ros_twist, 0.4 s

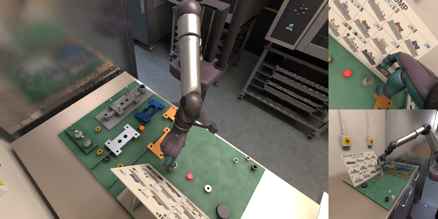R 605 314 150, 0 0 -100, 99 17 0, 56, tips 15 11 124, 24 83 125, 6 82 125, -10 40 66, -21 39 60. Base. Camera 849 449 817, -47 -38 -79, -65 76 2

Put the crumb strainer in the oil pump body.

twist: {linear: {x: 0.000, y: 0.000, z: -0.085}, angular: {x: 0.00, y: 0.00, z: 0.00}}
gripper: {position: 0.057}
thumb: {thumb_x: 0.000, thumb_y: 0.000, thumb_z: 0.000}
index: {index_x: 0.000, index_y: 0.000, index_z: 0.000}
middle: {middle_x: 0.000, middle_y: 0.000, middle_z: 0.000}
ring: {ring_x: 0.000, ring_y: 0.000, ring_z: 0.000}
little: {little_x: 0.000, little_y: 0.000, little_z: 0.000}
cmd_vel: {linear: {x: 0.000, y: 0.000}, angular: {z: 0.000}}
